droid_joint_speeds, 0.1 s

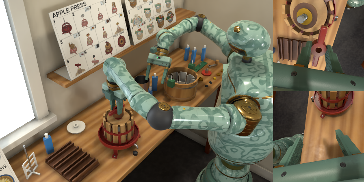R joints 109 48 -96 114 -86 64 -38, 449 -80 253, 8 60 -80, 99 -14 0, 72. L joints 109 32 -92 77 -121 120 -111, 555 199 262, 0 0 -100, -90 44 0, 29. Torso joints 348. Base. Camera 225 1094 1057, 21 -78 -59, -96 -26 1

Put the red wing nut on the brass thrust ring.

[0.00, -0.03, 0.00, -0.01, -0.01, 0.00, 0.02, 0.34, 0.14, -0.34, 0.02, -0.33, 0.02, 0.18, 0.32, 1.00, 0.000, 0.000, 0.000, 0.00]
